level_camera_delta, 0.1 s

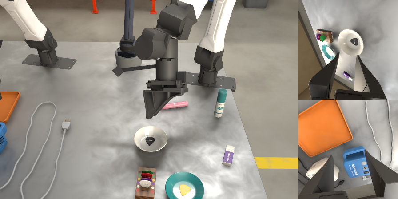R -437 502 588, 0 100 1, 98 0 -21, 75. L 9 534 551, 2 83 -56, 30 53 80, 40. Camera 618, 1 66 75, 100 -1 0

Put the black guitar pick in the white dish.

R500500500 L499475502500500500500
